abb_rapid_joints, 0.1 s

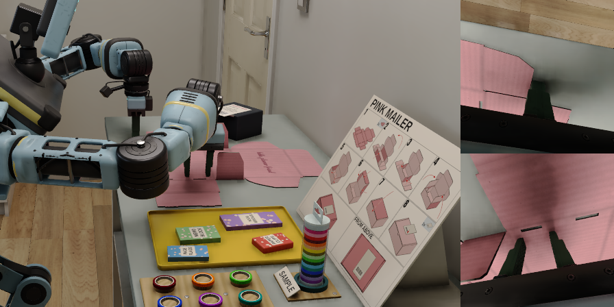R joints 129 26 -76 92 95 -91 -22, 565 -63 17, 1 24 -97, -100 3 0, 40. L joints 144 56 -91 126 103 -94 70, 432 232 12, 0 1 -100, 3 100 1, 0. Torso joints 204. Base. Camera 330 -1576 599, 19 92 -33, 98 -19 5
T_ROB_R: MoveAbsJ [128.7,26.1,-76.1,91.7,95.3,-90.8,-22.3], vmax, fine, tool0;
T_ROB_R: g_MoveTo 39.9;
T_ROB_L: MoveAbsJ [143.6,55.8,-91.1,126.4,103.2,-94.4,69.5], vmax, fine, tool0;
T_ROB_L: g_MoveTo 0.0;
Set_torso [203.8];
Set_base [0.0,0.0,0.0];

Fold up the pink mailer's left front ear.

T_ROB_R: MoveAbsJ [127.8,26.1,-76.8,91.9,94.6,-90.1,-22.4], vmax, fine, tool0;
T_ROB_R: g_MoveTo 40.0;
T_ROB_L: MoveAbsJ [143.5,54.6,-90.9,126.1,103.4,-94.3,70.3], vmax, fine, tool0;
Set_base [-0.1,0.0,0.0];
